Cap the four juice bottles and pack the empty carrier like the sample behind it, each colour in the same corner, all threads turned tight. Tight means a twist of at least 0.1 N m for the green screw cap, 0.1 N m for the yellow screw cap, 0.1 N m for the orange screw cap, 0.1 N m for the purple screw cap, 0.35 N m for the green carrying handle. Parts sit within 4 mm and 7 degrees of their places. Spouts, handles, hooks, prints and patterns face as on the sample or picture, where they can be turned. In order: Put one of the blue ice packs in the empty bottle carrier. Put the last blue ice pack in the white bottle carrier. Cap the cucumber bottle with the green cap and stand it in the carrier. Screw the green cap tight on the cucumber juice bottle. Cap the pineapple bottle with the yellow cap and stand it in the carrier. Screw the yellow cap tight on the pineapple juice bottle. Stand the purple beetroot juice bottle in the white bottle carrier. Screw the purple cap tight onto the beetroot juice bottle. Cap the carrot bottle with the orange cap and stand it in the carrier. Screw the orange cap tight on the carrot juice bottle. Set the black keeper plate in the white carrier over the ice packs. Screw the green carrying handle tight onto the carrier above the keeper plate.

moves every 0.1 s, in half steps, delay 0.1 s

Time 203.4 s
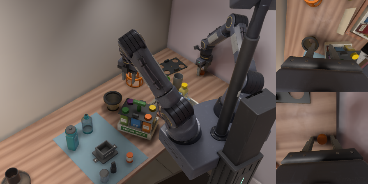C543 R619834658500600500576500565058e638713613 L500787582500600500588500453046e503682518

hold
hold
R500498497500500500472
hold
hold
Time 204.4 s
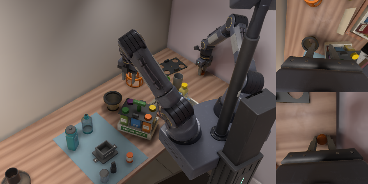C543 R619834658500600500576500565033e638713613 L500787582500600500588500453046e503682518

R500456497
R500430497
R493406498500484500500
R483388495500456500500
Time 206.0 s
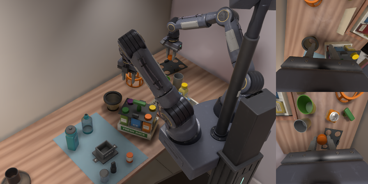C543 R559794643501600500421501561033e619701604 L500787582500600500588500453046e503682518

R432496480500464503500
R459496487501484502500
R478498492
R489498496
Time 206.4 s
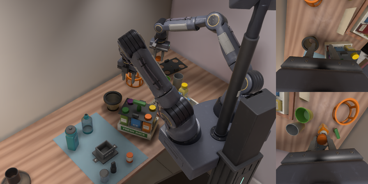C543 R543793639500600500406500535033e608707604 L500787582500600500588500453046e503682518

hold
R502498499
R502498499
hold
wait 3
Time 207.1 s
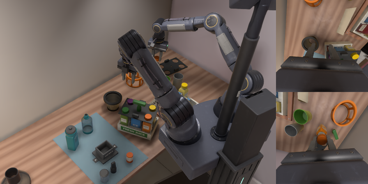C543 R541793638500600500406500535033e607707603 L500787582500600500588500453046e503682518

R503500497
hold
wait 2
R508510506
R512520511
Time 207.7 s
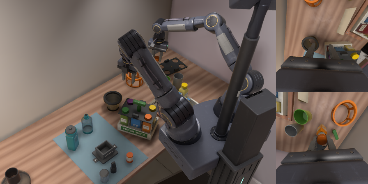C543 R542793638500600500406500535033e607707603 L500787582500600500588500453046e503682518

R510528510
R505528503
R503526500
R503522497
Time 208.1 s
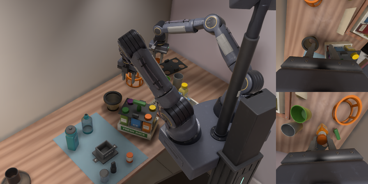C543 R543799640500600500406500535033e607710605 L500787582500600500588500453046e503682518

R502518499
R502514499500502500500
R502508499500516500500
R503504497500536500500
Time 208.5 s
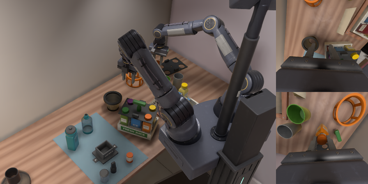C543 R543803640500600500407500536033e606713605 L500787582500600500588500453046e503682518

R502504499500558500500
R502504499500576500500
R502504499500592500500
R502504499500606500500
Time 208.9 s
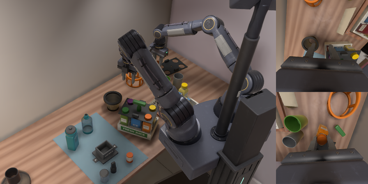C543 R543803640500600500428500569033e605711604 L500787582500600500588500453046e503682518

R502504499500608500500e485498491
R502504499500610500500
R502504499500610500500
R500504497500610500500
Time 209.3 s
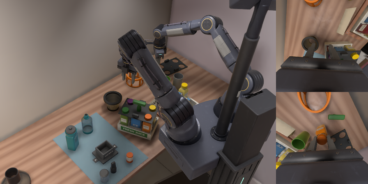C543 R543803640500600500500500600033e602709602 L500787582500600500588500453046e503682518

R500504497500608500500
R500504497500610500500
R500504497500612500500
R500504497500610500500
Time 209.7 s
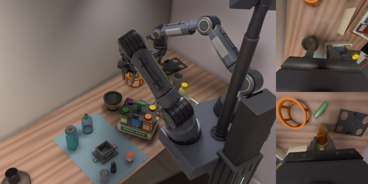C543 R543804641500600500574499568033e598707598 L500787582500600500588500453046e503682518

R500504497500608500500
R502504499500608500500
R502504499501610502500
R502504496501612502500
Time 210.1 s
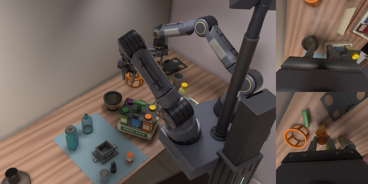C543 R543804641501600500600499493033e593706594 L500787582500600500588500453046e503682518

R500504497501610502500
R500504497500612500500
R502504499500610500500
R502504499501608502500
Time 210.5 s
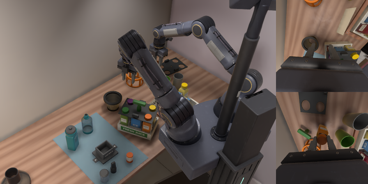C543 R543804641501600500561499421033e589706590 L500787582500600500588500453046e503682518

R502504499501596502500
R500504497502582499500
R502504499500562500500
R502504499500540500500
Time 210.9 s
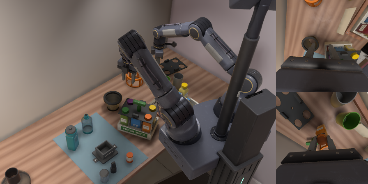C543 R543804640500600500495500400033e585706587 L500787582500600500588500453046e503682518

R503504497500520500500
hold
hold
R502486499
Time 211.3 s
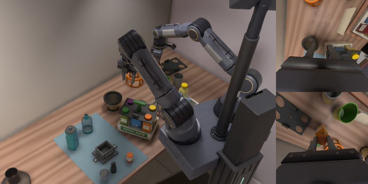C543 R543804640500600500476500403033e584706586 L500787582500600500588500453046e503682518

R502464499
R502430499
R502408496500494500500
R503396495500464500500
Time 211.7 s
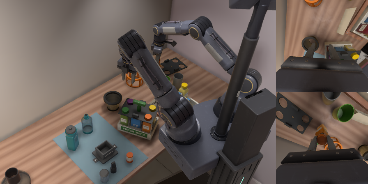C543 R543797641500600500476500403033e586702584 L500787582500600500588500453046e503682518

R506398492500430500500
R511406486500406500500
R518418478500394500500e548454499
R525436467500390500500
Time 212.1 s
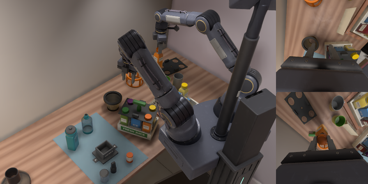C543 R544775639500600500522500403033e593692582 L500787582500600500588500453046e503682518

R532448461498390501500
R536460455497392500500
R538470451500390500500
R538482448500390500500
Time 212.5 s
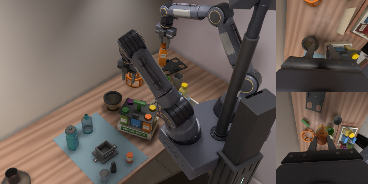C543 R550763631500600500587500451033e605681580 L500787582500600500588500453046e503682518

R541488449499392498500
R541494449499390498500
R539496447500390500500
R538498448500390500500
